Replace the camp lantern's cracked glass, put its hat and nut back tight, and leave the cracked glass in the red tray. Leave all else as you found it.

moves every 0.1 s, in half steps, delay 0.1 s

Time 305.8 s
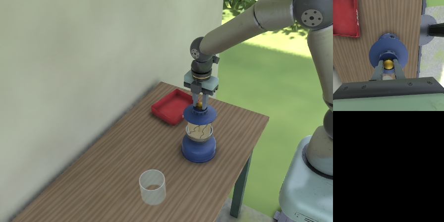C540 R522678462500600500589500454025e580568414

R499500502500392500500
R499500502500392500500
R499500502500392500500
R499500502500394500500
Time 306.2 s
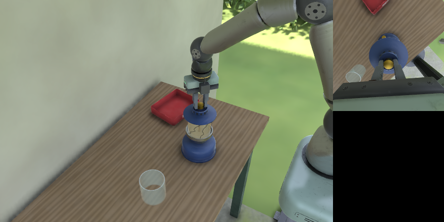C540 R522678462500600500594500534025e582567419

R499500502500394500500e504500511
R499500502500394500500
R497500501502392501500
R497500501502392501500
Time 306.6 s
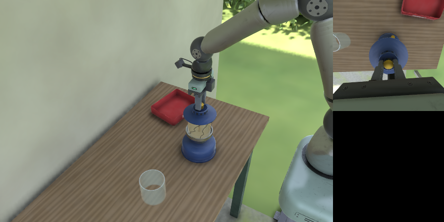C540 R522678462500600500540500591025e584567421

R497500501500394500500
R497500501500394500500
R497500501502392501500
R497500501500392500500
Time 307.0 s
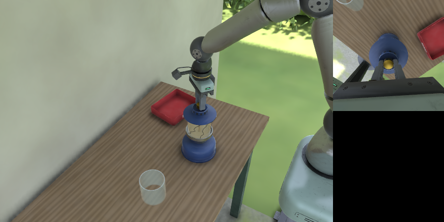C540 R522677462500600500461500592025e586566425

R497500501500394500500
R498500499499392502500
R498500499499392502500
R498500499500398500500
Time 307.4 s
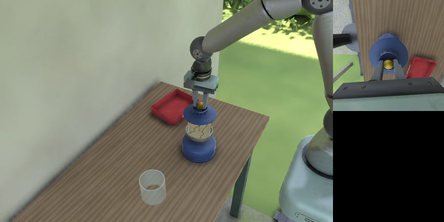C540 R522677462500600500406500534025e588566428

R498500499500420500500
R498500499500446500500
R500500500500472500500
hold
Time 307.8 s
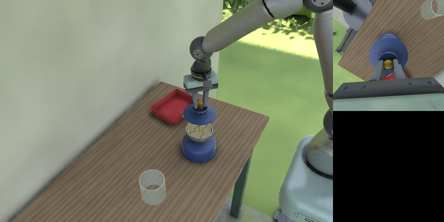C540 R522677462500600500403500474025e589567431

hold
R500500500500500500513
hold
hold
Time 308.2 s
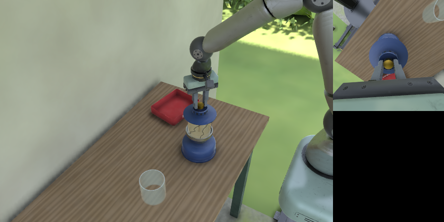C540 R522677462500600500405500470037e589567431

hold
R500500500500506500500
R500500500500530500500
R500500500500558500500
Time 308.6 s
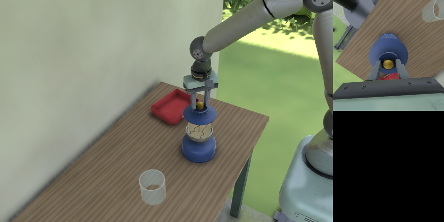C540 R522677462500600500403500475038e589567431

R498500499500582500500
R500500500500596500500
R500500500500602500500e492498479
R500500500500602500500
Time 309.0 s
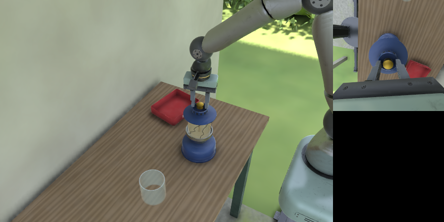C540 R522677462500600500407500538038e588566429

R500500500500602500500
R502500501500604500500
R501500498500604500500
R498500499500604500500
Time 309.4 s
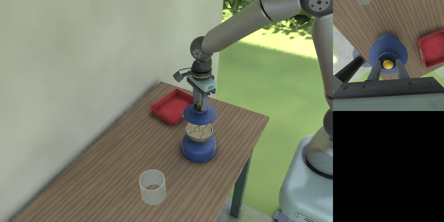C540 R522677462500600500462500592038e586566425

R500500500500604500500
R500500500500602500500
R500500500500602500500
R500502500500602500500
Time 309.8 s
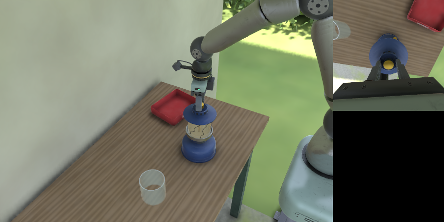C540 R522677462500600500538500592038e585567422

R500500500500604500500
R500500500500604500500
R500500500500602500500e486504478
R500500500500604500500
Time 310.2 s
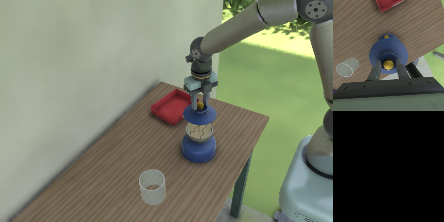C540 R522678462500600500593500537038e583567419

R500500500500604500500
R500500500500602500500
R500500500500602500500
R500500500500604500500
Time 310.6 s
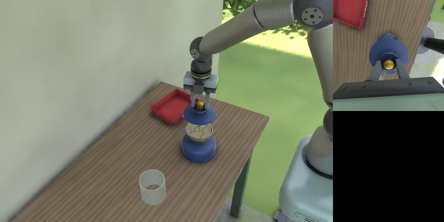C540 R522677462500600500592500461038e580568415

R500500500500604500500
R500500500500600500500
R500500500500588500500
R500500500500570500500
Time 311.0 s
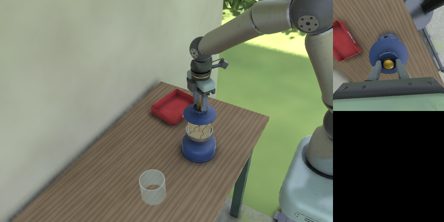C540 R522677462500600500539500408038e577569410

R500500500500540500500
R500500500500514500500
hold
hold
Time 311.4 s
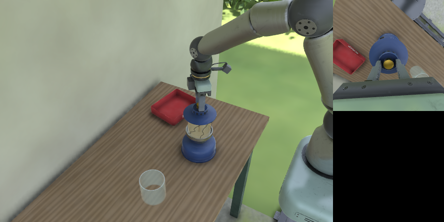C540 R522677462500600500514500401038e575570408

R500500500500498500476
hold
hold
hold
R500500500500496500500
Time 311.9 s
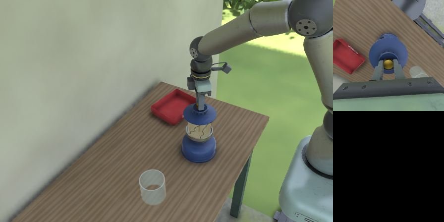C540 R522677462500600500514500401024e575570408

R500500500500478500500
R500500500500454500500
R500500500500426500500
R499500502500404500500
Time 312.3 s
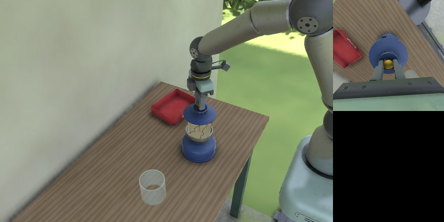C540 R522677462500600500539500408024e576569409

R499500502500394500500
R499500502500392500500
R499500502500394500500
R499500502500394500500
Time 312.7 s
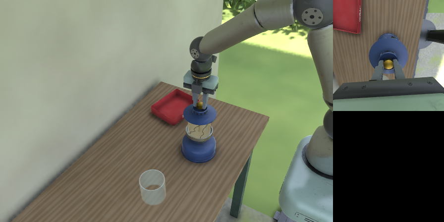C540 R522677462500600500593500464024e580568414

R499500502500392500500e510498513
R499500502500392500500
R499500502500394500500
R499500502500394500500
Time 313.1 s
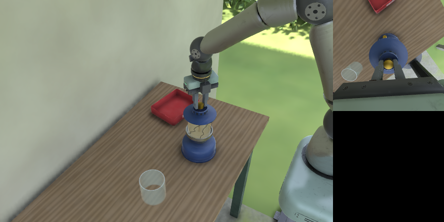C540 R522677462500600500590500543024e582567418

R499500502500392500500
R499500502500392500500
R497500501500394500500
R497500501500394500500
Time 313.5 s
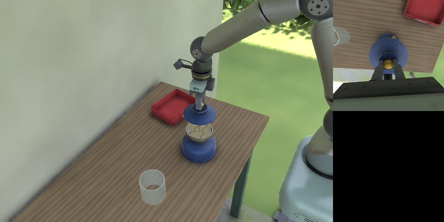C540 R522677462500600500530500595024e584567422

R497500501500392500500
R497500501500392500500
R497500501500394500500
R497500501500394500500
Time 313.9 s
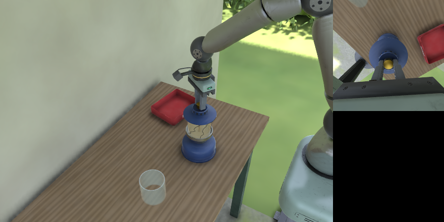C540 R522677462500600500451500587024e586566425

R498500499500392500500
R498500499500392500500
R498500499500392500500
R498500499500396500500e503500508
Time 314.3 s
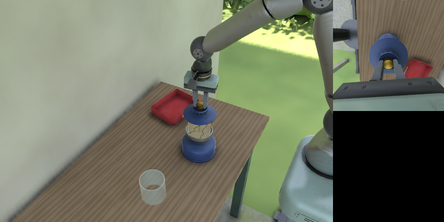C540 R522677462500600500403500524024e588566429

R498500499500420500500
R500500500500446500500
R500500500500472500500
hold
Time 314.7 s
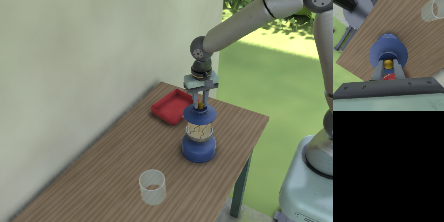C540 R522677462500600500404500471024e589566430

hold
R500500500500500500513
hold
hold
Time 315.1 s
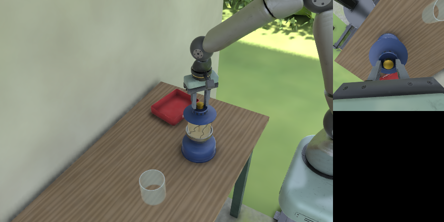C540 R522677462500600500405500469037e589566430

hold
R500500500500506500500
R500500500500530500500
R500500500500558500500
R500500500500582500500
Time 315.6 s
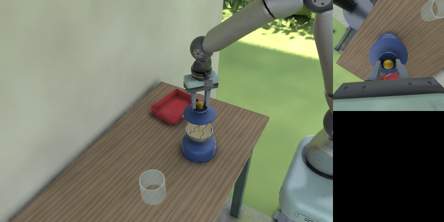C540 R522677462500600500402500479037e589566430

R500500500500596500500
R500500500500602500500
R500500500501602498500
R500500500500602500500
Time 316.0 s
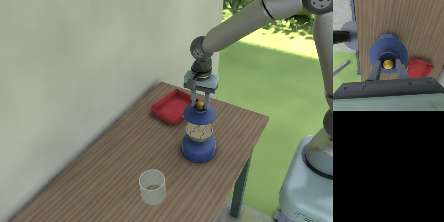C540 R522677462500600500412500547037e588566428

R500500500500604500500
R500500500500604500500
R498500499500604500500
R500500500500604500500
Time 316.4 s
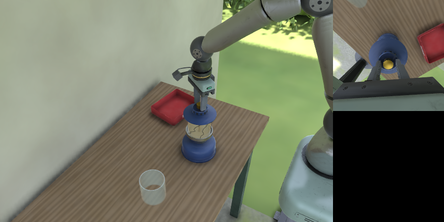C540 R522677462500600500471500596037e586566425

R500500500500604500500
R500502500500602500500
R500500500500602500500e487502481
R500500500500604500500
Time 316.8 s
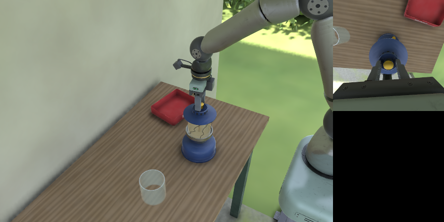C540 R522677462500600500547500588037e584567422

R500500500500604500500
R500500500500602500500
R500500500500602500500
R500500500500604500500
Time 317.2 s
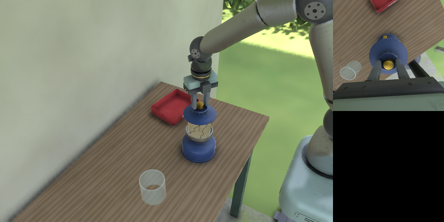C540 R522677463500600500596500528037e582567418

R500500500500604500500
R501500498500604500500
R500500500500602500500
R500500500500602500500e485508474
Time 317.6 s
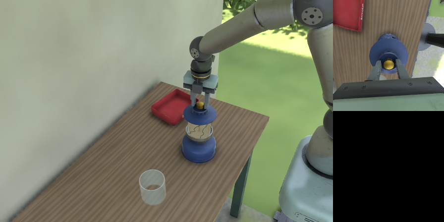C540 R522677462500600500587500452037e579568414

R500500500500600500500
R498500499502588501500
R500500500502572501500
R500500500500542500500
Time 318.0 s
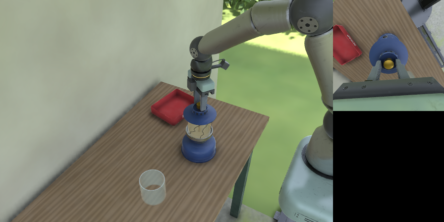C540 R522677462500600500532500405037e576570409

R500500500
hold
R502500501500498500477
R500500500
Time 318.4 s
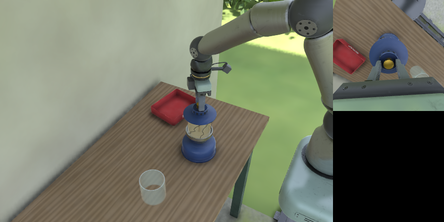C540 R522677462500600500514500401037e576570408

R500500500500500500500
hold
R500500500500496500500
R500500500500478500500
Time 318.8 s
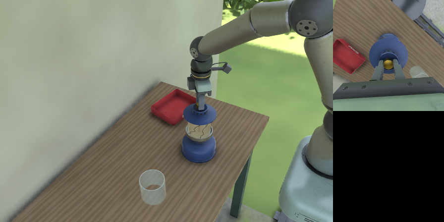C540 R522677462500600500515500401024e576570408

R500500500500454500500
R500500500500424500500
R500500500500402500500
R499500502500396500500
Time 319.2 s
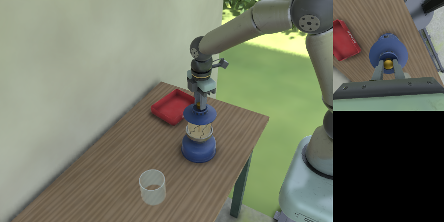C540 R522677462500600500556500417024e577569410

R499500502500394500500
R499500502500394500500
R499500502500394500500
R499500502500392500500
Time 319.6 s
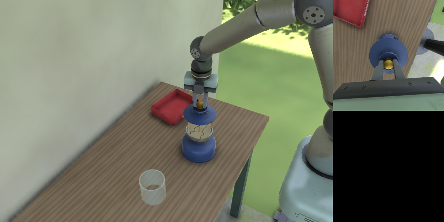C540 R522677462500600500598500483024e581568415

R499500502500392500500
R499500502500394500500
R499500502500394500500
R499500502500392500500
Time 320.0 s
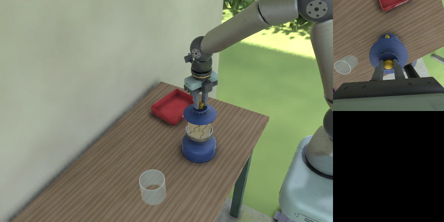C540 R522677462500600500580500560024e583567419

R499500502500392500500
R499500502500394500500
R499500502500394500500
R499500502500394500500
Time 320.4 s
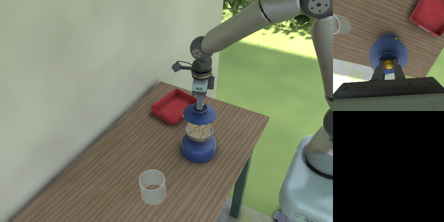C540 R522677462500600500511500599024e585566423

R497500501500392500500e503500508
R497500501500392500500
R500500500500392500500
R500500500500394500500
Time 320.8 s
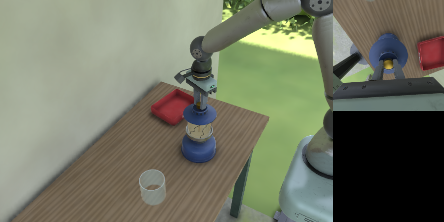C540 R522677462500600500434500575024e586566426

R500500500500394500500
R500500500500392500500
R500500500500396500500
R500500500500420500500
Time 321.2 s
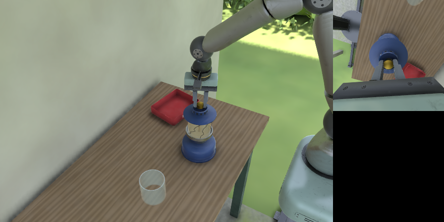C540 R522677462500600500400500504024e588566429

R500500500500446500500
R500500500500472500500
hold
hold
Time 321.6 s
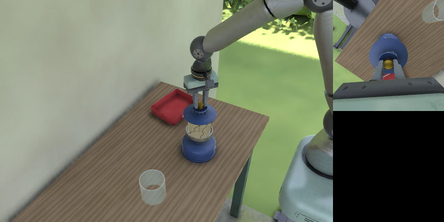C540 R522677462500600500405500470024e589566431

R500500500500500500514
hold
hold
hold
R500500500500506500500
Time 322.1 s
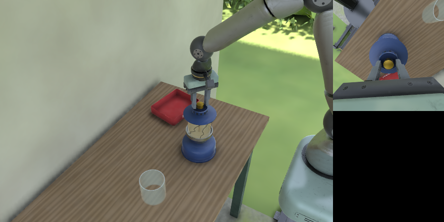C540 R522677462500600500405500470038e589566431

R500500500500530500500
R498500499500558500500
R500500500500582500500
R500500500500596500500
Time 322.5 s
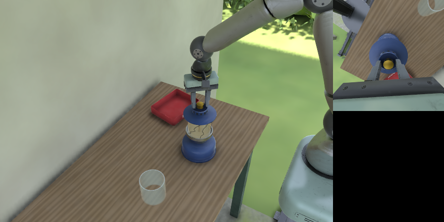C540 R522677462500600500400500492038e589566430

R500500500500602500500
R500500500500602500500
R500500500500602500500
R500500500500604500500
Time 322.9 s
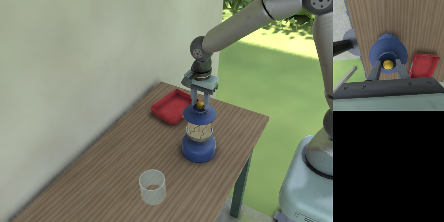C540 R522677462500600500422500563038e587566427

R500500500500604500500
R500500500500604500500e487500481
R500500500500602500500
R500500500500602500500
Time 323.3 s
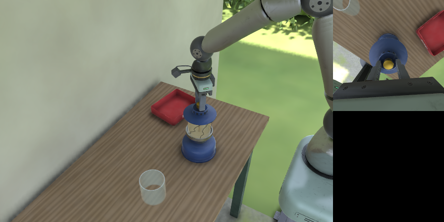C540 R522677462500600500490500600038e586566424

R500502500500604500500
R500502500500604500500
R500500500500604500500
R500500500500604500500
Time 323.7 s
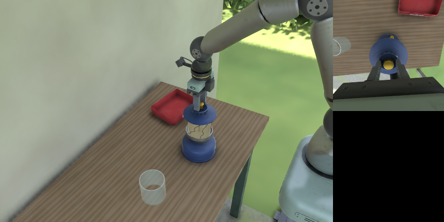C540 R522677462500600500564500577038e583567420

R500500500500602500500
R500500500500602500500
R500498500500604500500
R500500500500604500500
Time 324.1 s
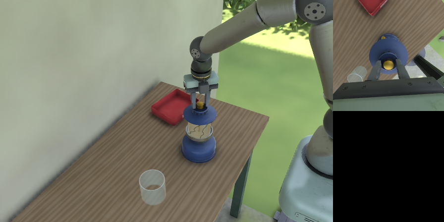C540 R522677462500600500600500509038e581567417

R500500500500604500500
R500500500500602500500e487506475
R500500500500602500500
R498500499500602500500
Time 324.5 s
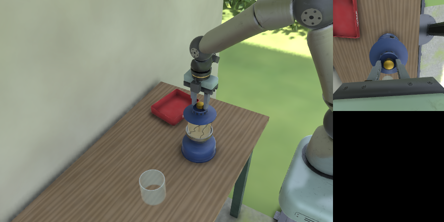C540 R522677462500600500577500436038e579568413

R500500500500590500500
R500500500500570500500
R500500500502540501500
hold
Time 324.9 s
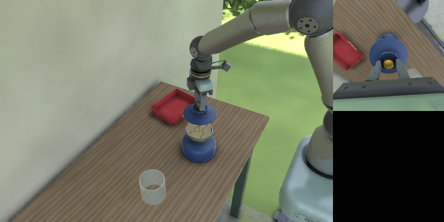C540 R522677462500600500520499402038e576570409

hold
hold
R500502500500500500476
hold
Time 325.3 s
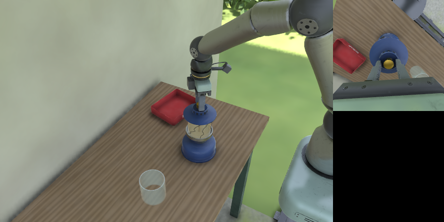C540 R522677462500600500514500401038e576570408

hold
hold
R500500500500488500500
R500500500500466500500
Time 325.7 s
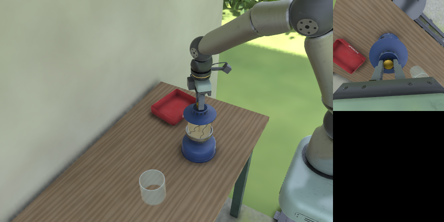C540 R522677462500600500515500401024e576570408

R500500500500438500500
R500500500500412500500
R502500501500398500500
R499500502500394500500
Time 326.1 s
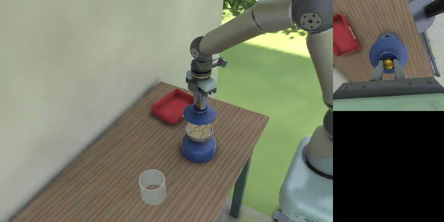C540 R522677462500600500564500423024e578569411

R499500502500394500500
R499500502500392500500
R499500502500392500500
R499500502500394500500
